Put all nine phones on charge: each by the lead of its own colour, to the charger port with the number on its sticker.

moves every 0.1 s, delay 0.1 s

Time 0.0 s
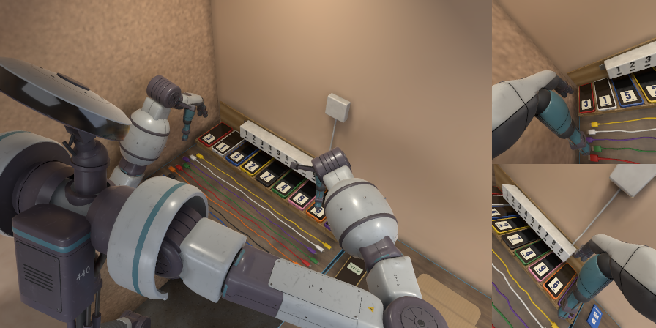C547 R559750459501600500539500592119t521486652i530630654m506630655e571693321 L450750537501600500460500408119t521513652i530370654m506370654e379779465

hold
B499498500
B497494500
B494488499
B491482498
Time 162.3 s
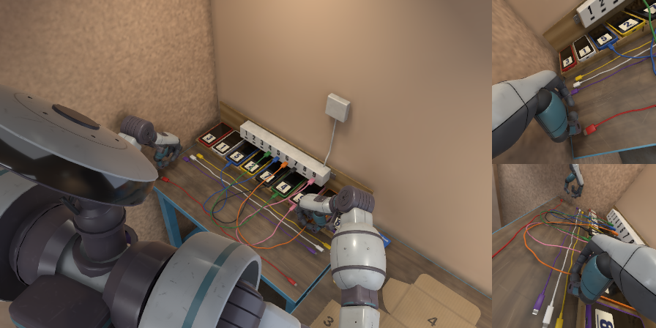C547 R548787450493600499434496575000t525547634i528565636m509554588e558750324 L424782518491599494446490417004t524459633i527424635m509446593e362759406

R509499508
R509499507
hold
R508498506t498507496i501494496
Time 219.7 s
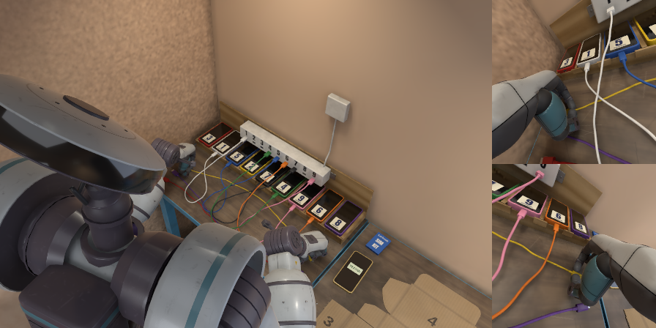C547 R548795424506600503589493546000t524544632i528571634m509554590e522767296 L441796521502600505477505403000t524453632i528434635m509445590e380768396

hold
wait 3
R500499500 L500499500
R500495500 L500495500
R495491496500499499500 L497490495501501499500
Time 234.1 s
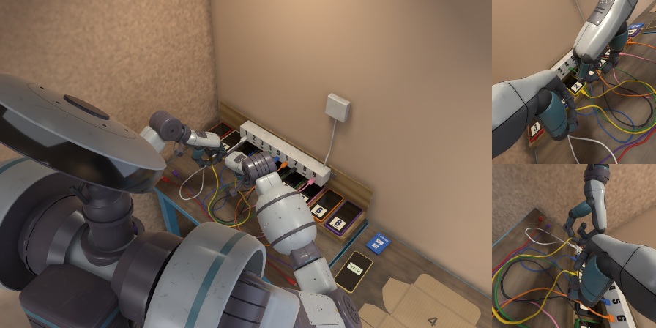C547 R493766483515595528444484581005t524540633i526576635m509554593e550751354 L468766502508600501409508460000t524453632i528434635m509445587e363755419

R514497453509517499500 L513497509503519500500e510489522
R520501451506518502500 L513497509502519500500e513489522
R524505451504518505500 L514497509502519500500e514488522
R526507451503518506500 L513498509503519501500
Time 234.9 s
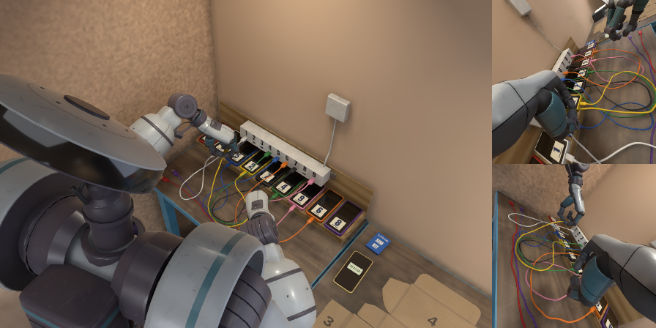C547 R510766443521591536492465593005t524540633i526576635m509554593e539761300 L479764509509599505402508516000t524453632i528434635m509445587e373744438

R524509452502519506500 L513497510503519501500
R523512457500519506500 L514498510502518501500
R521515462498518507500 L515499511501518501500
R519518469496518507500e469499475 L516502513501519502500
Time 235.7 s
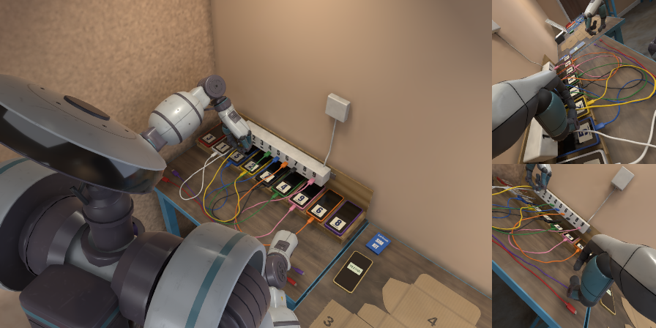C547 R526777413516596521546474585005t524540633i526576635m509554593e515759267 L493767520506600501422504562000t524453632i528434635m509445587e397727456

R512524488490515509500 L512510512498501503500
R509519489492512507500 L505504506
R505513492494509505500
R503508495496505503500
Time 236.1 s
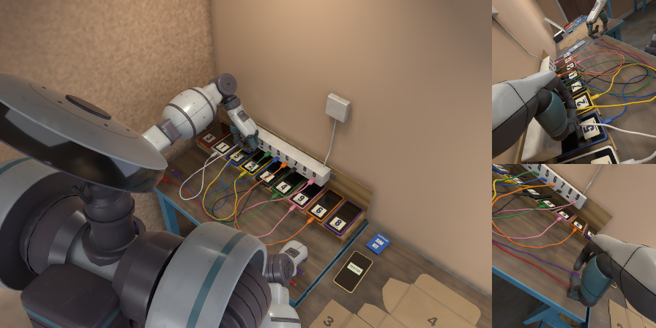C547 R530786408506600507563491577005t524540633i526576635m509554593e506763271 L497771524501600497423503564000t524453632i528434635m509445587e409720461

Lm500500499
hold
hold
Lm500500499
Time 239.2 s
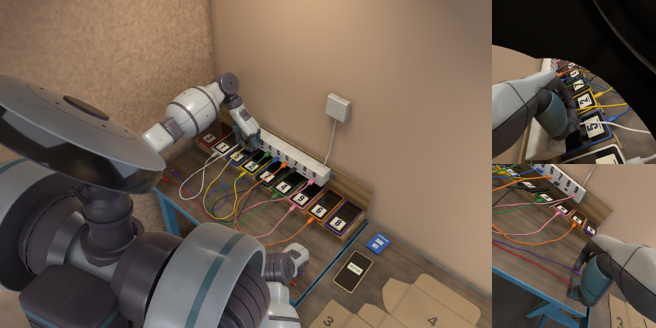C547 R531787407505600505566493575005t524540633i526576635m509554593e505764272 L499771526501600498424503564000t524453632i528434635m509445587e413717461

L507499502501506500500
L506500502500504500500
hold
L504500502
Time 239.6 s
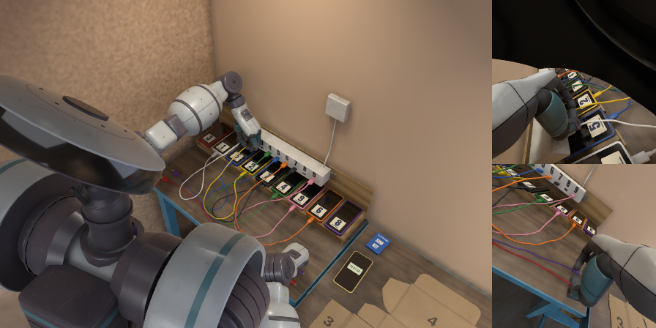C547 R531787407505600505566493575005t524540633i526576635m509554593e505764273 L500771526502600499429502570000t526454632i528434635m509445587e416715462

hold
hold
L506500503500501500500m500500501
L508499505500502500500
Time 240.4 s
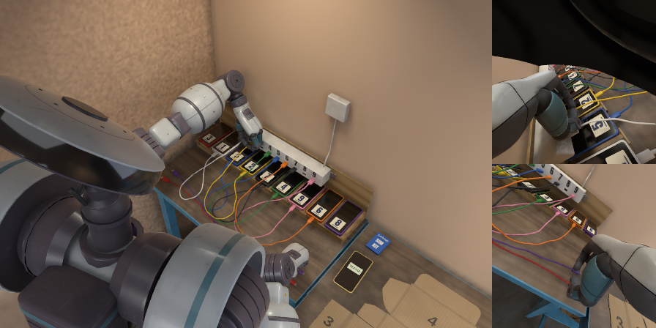C547 R531787407505600505566493575005t524540633i526576635m509554593e505764272 L501771527502600498431502572000t527454632i528434635m509445588e419712463

hold
hold
L503500502t497498499i500502499
L500500500t497501500i500497500m500500502
L499500500t497505501i499492500m500500503
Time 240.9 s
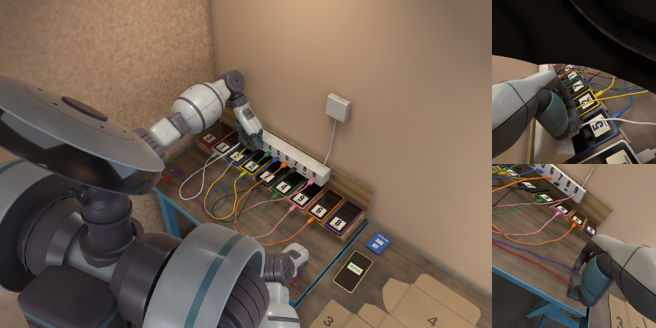C547 R531787407505600505566493575005t524540633i526576635m509554593e505764272 L501770526502600499431502572000t527453632i528433635m509446589e418713463

L499499500t497506501i499491500
L497488497500499500500t498506501m500500502
L493478495501497499500t498505500
L486481491503492496500t499502500
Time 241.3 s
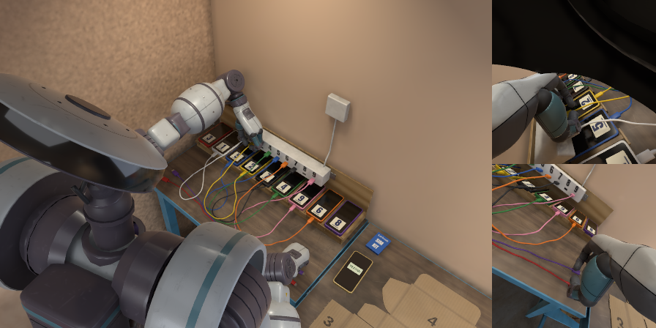C547 R531787407505600504566494575005t524540633i526576635m509554593e505764272 L501769526502600499431502572003t525459633i527425635m509446592e416714463

L480491486504487493500t500499500
L475499484504484491500
L475499485504484490500
L476501485505484490500
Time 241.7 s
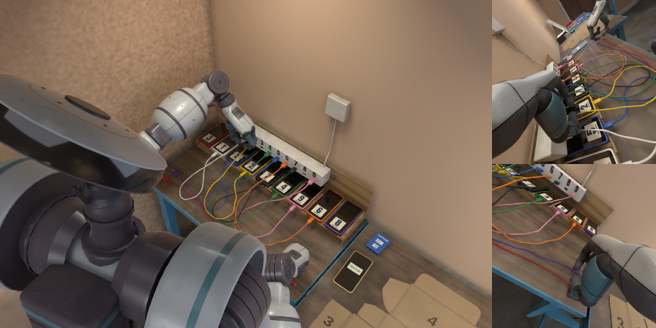C547 R531787407504600504566494575005t524540633i526576635m509554593e505764272 L494763521510599505420505560004t524460633i527424635m509446592e397727456

L477502484505483490500
L477502484504483491500
L476502485503483491500
L475503486503483491500
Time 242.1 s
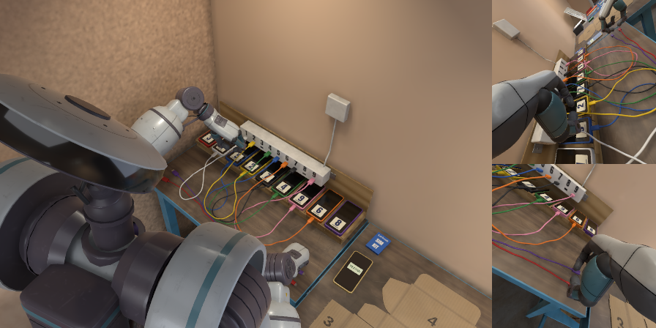C547 R531787407504600505566494575005t524540633i526576635m509554593e505764272 L484763515520597516409513539004t524459633i527424635m509446592e378741442

L474503486502483492500
L474503487501482492500
L474503487500482492500
L474505488499482493500
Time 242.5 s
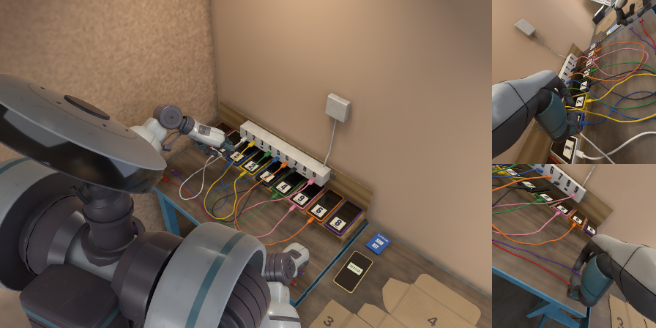C547 R531787407504600505566494575005t524540633i526576635m509554593e505764272 L474764510526593525404523515004t524459633i527424635m509446592e363751426

L473504489498482494500
L473505490497482494500e486515457
L472505491496482494500e491514457
L473505491495482495500
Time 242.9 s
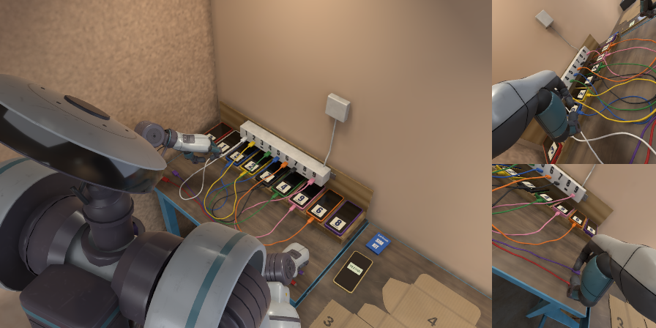C547 R531787407505600505566494575005t524540633i526576635m509554593e505764272 L462765505528591529406533488004t524459633i527424635m509446592e354757408

L473505491495482495500
L472506492495482495500
L472507494494482496500
L471510497493482498500e508511468
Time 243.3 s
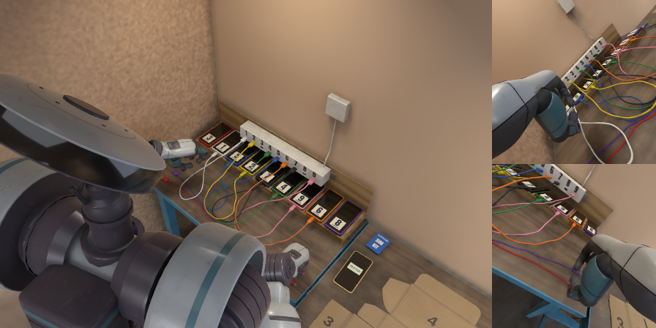C547 R531787407504600504566494575005t524540633i526576635m509554593e505764272 L450767502528591529416538461004t524459633i527424635m509446592e352762391

L471514499492483500500e511510474
L472520504490484503500
L474523510489486506500
L476528515487489509500
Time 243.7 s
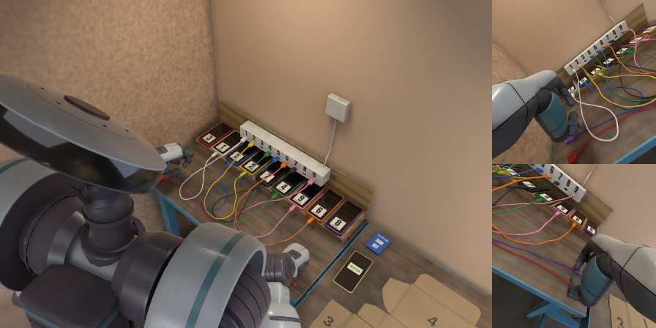C547 R531787407505600505566494575005t524540633i526576635m509554593e505764272 L437773501522594524429533437004t524459633i527424635m509446592e355766380

L479530517487491510500
L483526516488493509500
L488519512491495508500
L493510507
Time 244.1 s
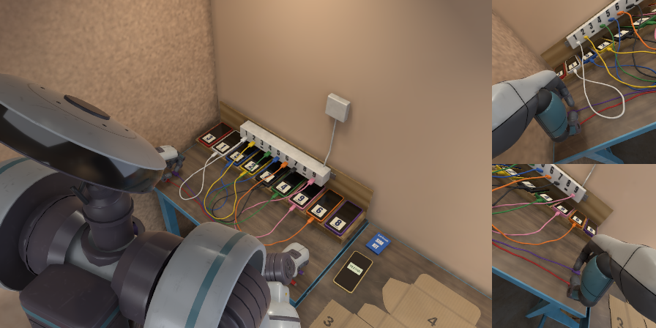C547 R531787407505600504566494575005t524540633i526576635m509554593e505764272 L428785507508599508436512424004t524459633i527424635m509446592e357766387

L497503502499499502500
hold
hold
hold
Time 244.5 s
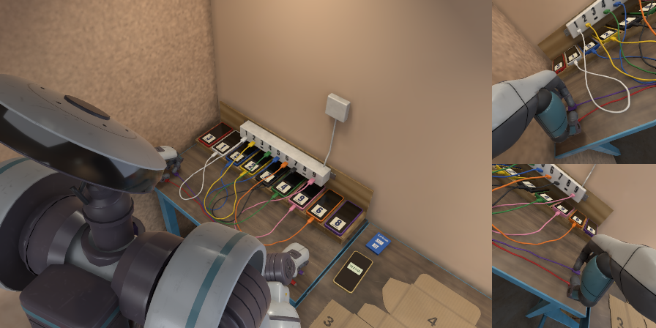C547 R531787407505600504566494575005t524540633i526576635m509554593e505764272 L425788508504600504438506422004t524459633i527424635m509446592e358765390

hold
R508505505500499500500 L507506506500501500500
R515510510500498500500 L512512511500502500500e512501509
R518514512500497500500 L514515512
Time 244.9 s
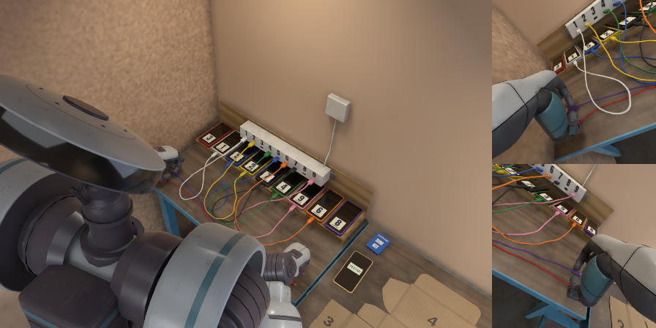C547 R533788409505600505565493576005t524540633i526576635m509554593e506764273 L427790510504600504437506423004t524459633i527424635m509446592e359765391

R516514510 L512514510500501500500
R509513506501499500500 L507512505
R503510502 L501509502
R499506499 L499506500
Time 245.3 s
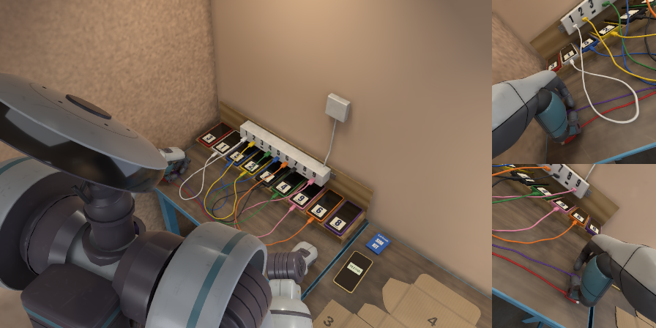C547 R538794413505600505563493577005t524540633i526576635m509554593e511764275 L431795513504600503436505424004t524459633i527424635m509446592e363765394

L499503500t500501500
hold
hold
R500504500t500499501
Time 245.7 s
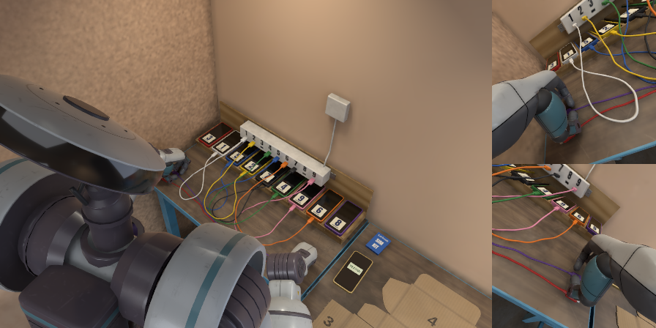C547 R538794412504600505563494577004t524541632i526576635m509554593e511764275 L431796513504600503436505423003t524459633i527424635m509446592e363765394

Rt500499501
Lt500502501
Rt500498501
Rt500501501i500499501 Lt500500501i500501500
Rt500505500i501496500 Lt500496500i501505500
Ri501495500 L499502499t500495500
Rt500505500i501495500 Li500505500
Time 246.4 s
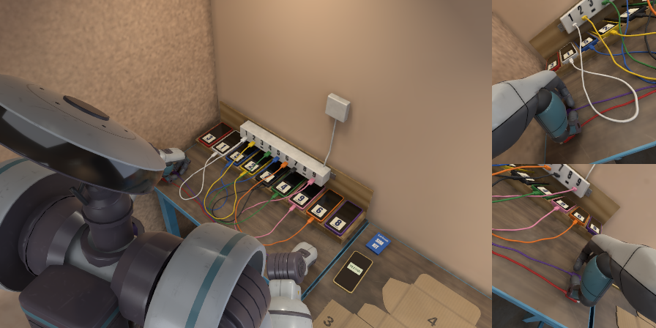C547 R538794412504600504563494577003t524542633i527575636m509554593e511764276 L431796513504600503436505423002t525458633i527426635m509446592e363765394

Rt500504500i500495500 Lt499496500i500505500
Rt500499500i500499500 Li500505500
Rt501507496i501492495m500500498 Lt500496500i501505500
Rt502516491i503484490m500499496 Lt500496500i501505500
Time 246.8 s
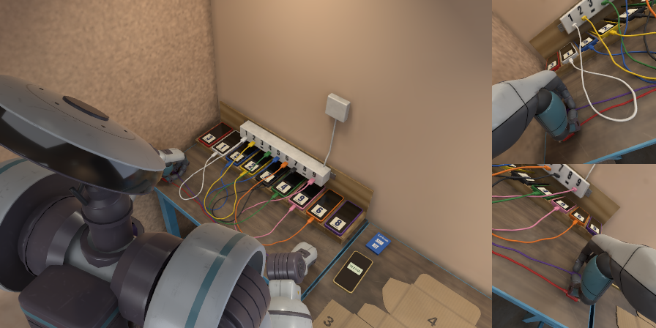C547 R538794412504600505563494577000t524545633i527571636m509554593e511764276 L431796513504600504436505423000t524454633i527432635m509446592e363766393

Rt504522487i505479486 L500502501t500498499i500502499
Rm500500496 Lt500496498i500504498m500500498
Rm500500496 Lm500500497
Rm500500496 Li501504498
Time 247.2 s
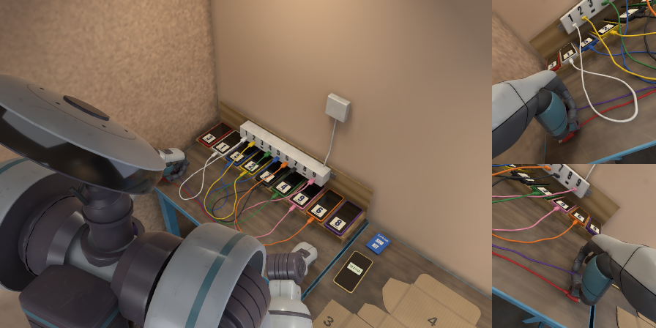C547 R538794412504600505563493577000t523545633i528571636m509554588e511764275 L431796513504600504436505423000t524453633i528434636m509446592e363766393

Rm500500496 Lm500500498
hold
Rm500500496
hold
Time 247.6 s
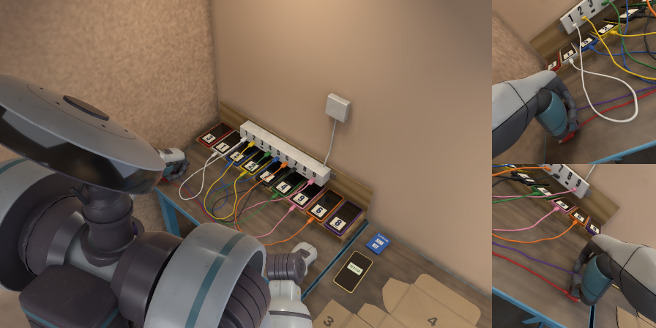C547 R538794412504600505563493577000t523545633i527571636m509554583e511764275 L431796513504600504436505423000t524453633i528434636m509445589e363766393

hold
Rm500501498
R500503499
R500500499 L500498500
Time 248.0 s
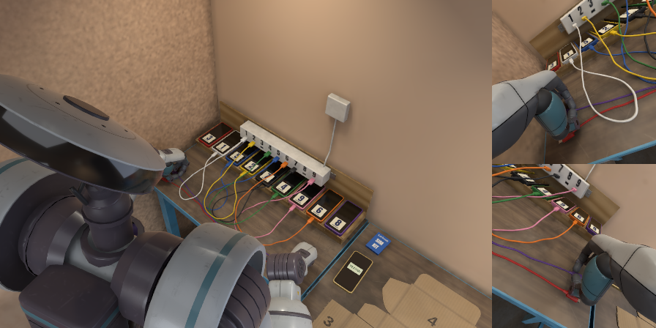C547 R538794412504600505563493577000t523545633i527571636m509554579e511764275 L431796513504600504436505423000t524453633i528434636m509446589e363766393

R498496498 L499494499
R493491494501503499500 L494489493501498499500
R486487488502506498500 L488486485502496498500
R477486478503509497500e464497481 L479486474503494496500
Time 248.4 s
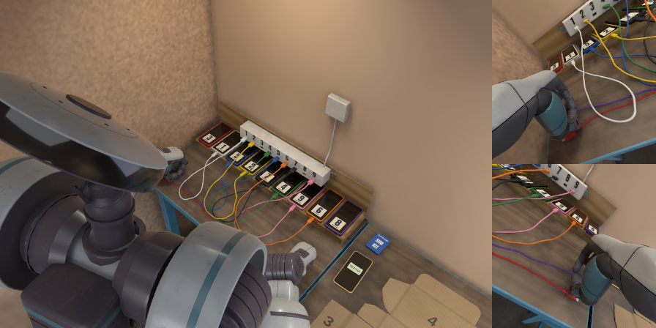C547 R537792411505600506565492575000t523545633i527571636m509555579e509764274 L430792511505600505437507422000t524452633i528434636m509446589e362766392

R471486471504512497500e455493473 L473486467504493496500
R468487469505514496500e463488470 L471487465504492496500
R469488471505514496500e470486471 L473488467504492496500e490502450
R476491477504511496500e482488477 L479491473503494496500e494501458
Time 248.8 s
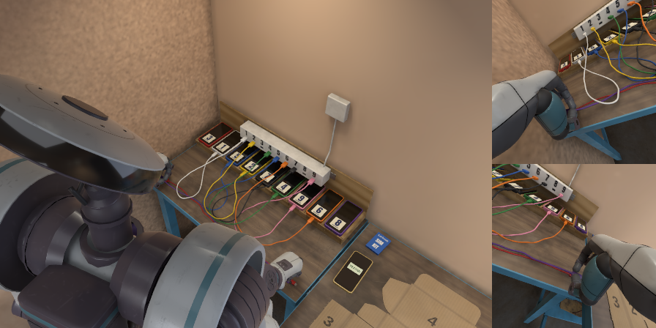C547 R525785400511599512577484562000t523545633i527571636m509555579e493761264 L419786498510599512447515417000t524452633i528434636m509446589e356767375

R482494483502508498500e494491484 L484494480501496497500
R490496491501504499500e502495492 L491497490500497499500
L498500497500499500500
hold
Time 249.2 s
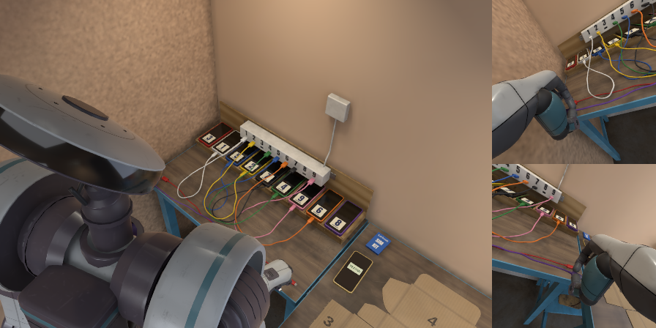C547 R518783393515598515582479554000t523545633i527571636m509555579e489757257 L413783491513598515453519414000t524452633i528434636m509446589e354767361

hold
hold
hold
hold
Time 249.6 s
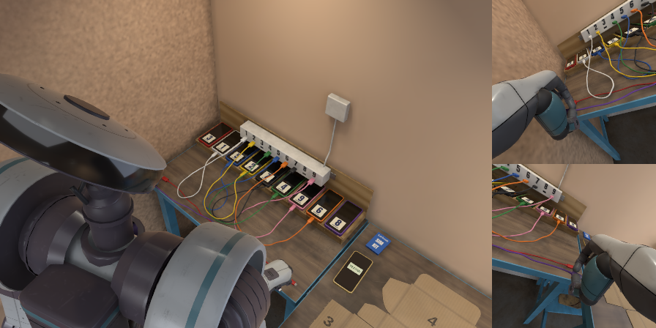C547 R518783394515598514582480554000t523545633i527571636m509555579e489757257 L413784491513598515452519414000t524452633i528434636m509446589e354767361

hold
R505494511496497500500 L508497500501504500500
R510486523493492500500 L517493500503510501500
R514479533490488500500 L525489501504514501500
R516477537489486500500e542522560 L530489501504517501500
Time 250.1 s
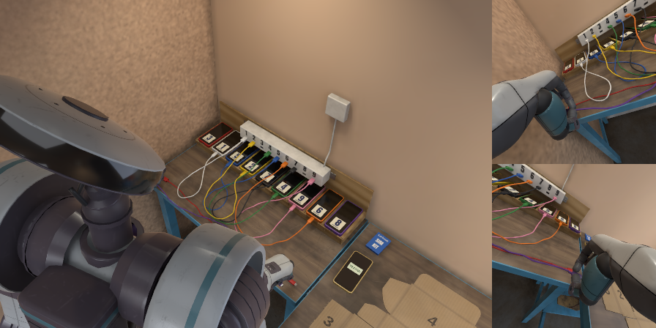C547 R520780398515598510579482559000t523545633i527571636m509555579e493761264 L417782491513598516446521418000t524452633i528434636m509446589e352767363

R517478535490484500500 L532487500505518501500
R517483528492483500500 L532486500505519501500
R515487521494482501500 L532486499505519501500
R514490517496482502500 L532486500504518501500e496493531
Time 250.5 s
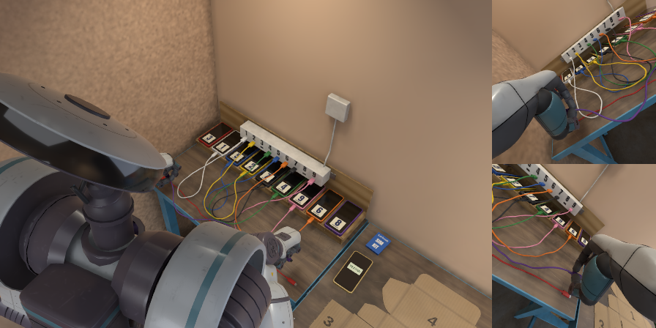C547 R527771411515599499563491577000t523545633i527571636m509555579e511767286 L430776492515597519427524436000t524452633i528434636m509446589e347764374

R514493514497481502500 L533487500504518501500e500494531
R514495512498481502500 L535487500504519501500e502494534
R513497510499481502500 L538490497503519501500
R512497509500481503500 L541490496503519501500
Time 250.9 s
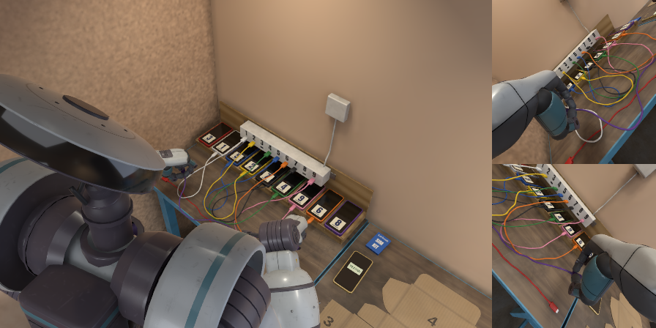C547 R533768417515599496540497592000t523545633i527571636m509555579e528764292 L444771492518596522412526460000t524452633i528434636m509446589e346761388

R513498508500481503500 L544491494502519502500
R513499507500481503500 L548493493501519503500e524495539
R513500506500481503500 L551495492500518504500e532496538
R512500506500481504500 L554496490500518504500e536495538
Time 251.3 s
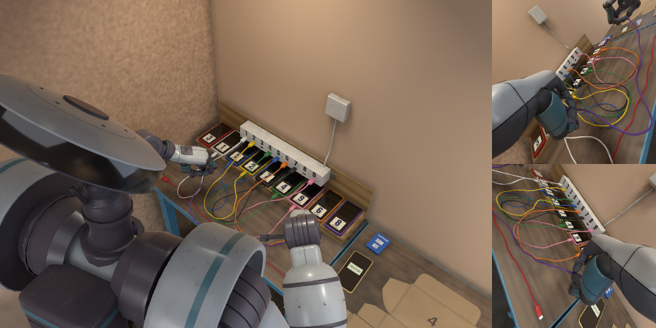C547 R538767421513599499513500599000t523545633i527571636m509555579e543757291 L463767489521596520404524486000t524452633i528434636m509446589e352758404

R512500505500482504500 L554496490500519504500e539493537
R512501505500482504500 L553496490500519505500e542492536
R512501505501481503500 L553495490500518504500e545491534
R512502505501481503500 L553496490500518504500e547489531
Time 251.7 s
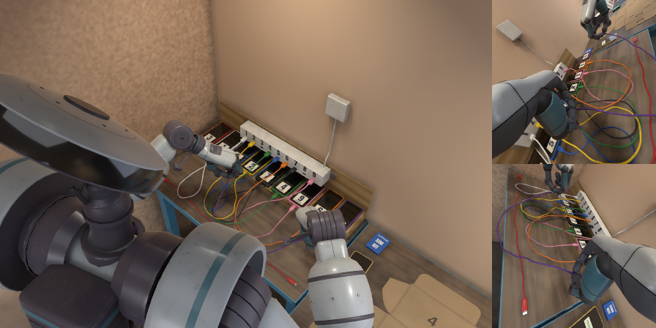C547 R543767424510600500485501599000t523545633i527571636m509555579e556749291 L486765485519597515402517513000t524452633i528434636m509446589e369756420

R512502505500481504500 L554496490500518504500e550487530
R513501505500481504500t506521488i505479485m500501500 L554495490500518504500e552484528
R513504505500481504500 L553497490499518505500e554483525
R512505506500482504500 L553495491500518505500
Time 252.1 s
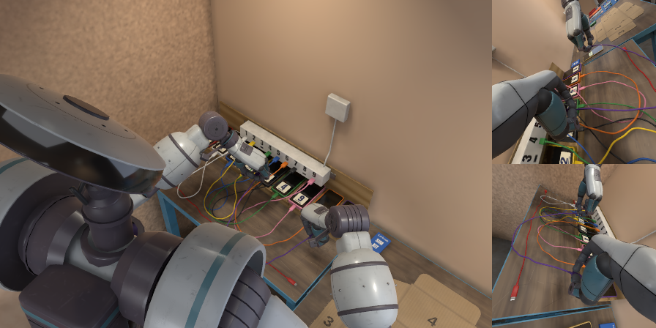C547 R549768426506600502458501591000t523545633i527571636m509555579e567741293 L509764480515598511409510539000t524452633i528434636m509446589e389750432

R513507507499482504500 L553498493499517505500e551472527
R514510508498482505500 L550504497497515505500e548466528
R516516511497483506500 L539512508494509507500e547468521
R517524513496486506500 L528520515492504508500e544474512
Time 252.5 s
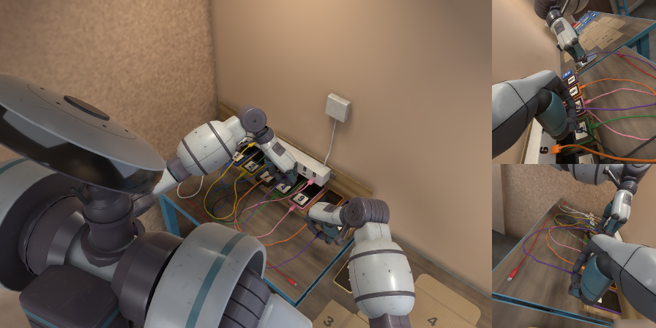C547 R554770428500600501435499576000t523545633i527570636m509556579e573737300 L531763477510599506421504561000t524452633i528434636m509446589e412739444

R515531514495492506500 L519518515494501505500
R513532514495498506500 L512510512498500502500
R511524512496500504500 L504503506
R508514509
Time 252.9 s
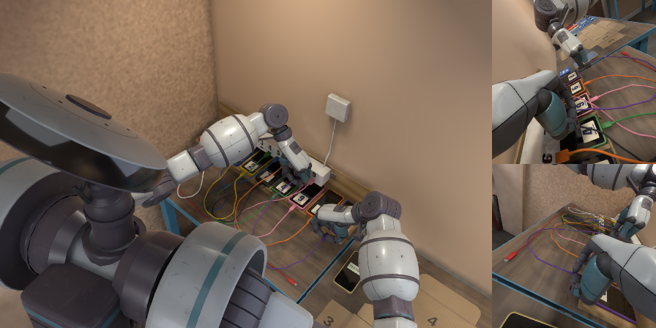C547 R561782434491599494426497567000t523545633i527570636m509556579e573739312 L540770482501600497423502564000t524452633i528434636m509446589e427730448

R505505505
L500500500
hold
hold
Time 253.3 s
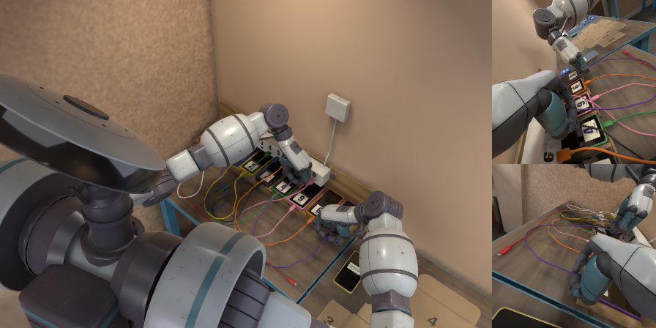C547 R563786436489599492426498567000t523545633i527570636m509556579e573740316 L540770483501600498423502564000t524452633i528434636m509446589e427730448

hold
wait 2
R501499502
R502499504
R503499504
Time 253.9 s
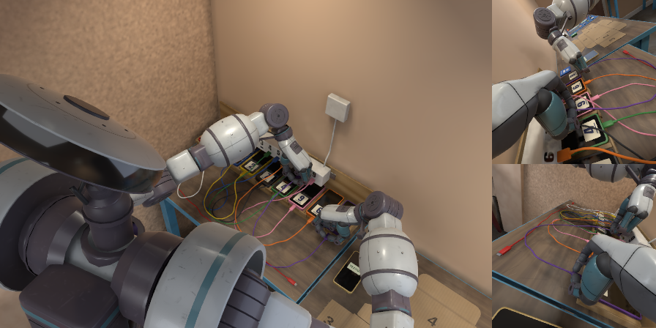C547 R563786436490599492426498567000t523545633i527570636m509556579e573740316 L540770483501600498423502563000t524452633i528434636m509446589e427730448

R503499503
L502501500
R502500500 L503502501
R501501501 L504502502
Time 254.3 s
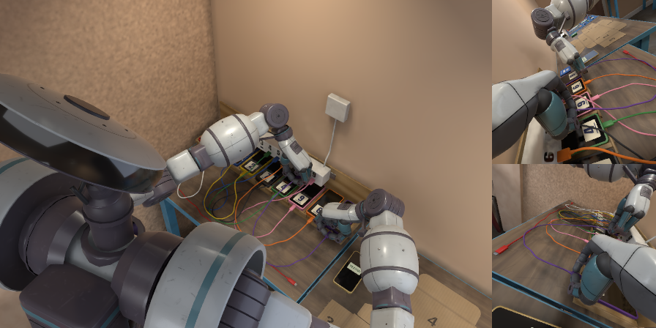C547 R564785438490599492426498567000t526545633i527570636m509556579e573739318 L540770483501600498423502563000t524452633i528434636m509446589e427730448

L503502503
R499502502 L503501502
R499502502 L502501501
R500500501 L501500501
